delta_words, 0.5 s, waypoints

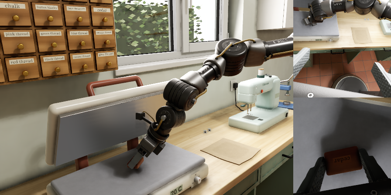R -57 393 742, -58 79 22, 35 0 94, 59. L 345 -61 430, -27 66 70, 92 -3 38, 110. Camera 521, -1 23 97, 100 5 0

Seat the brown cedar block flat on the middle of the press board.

R left 13 down 26 away 17 close 10 L away 1
